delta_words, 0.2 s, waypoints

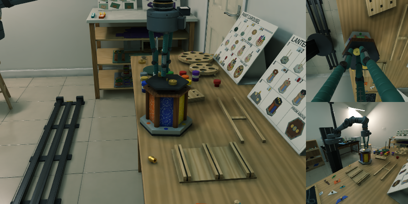R 32 348 972, 0 100 0, 72 0 69, 25. Base. Camera 1360, 0 43 90, 100 0 0

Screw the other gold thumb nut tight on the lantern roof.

R left 1 away 1 cw 28 close 6 B500500500
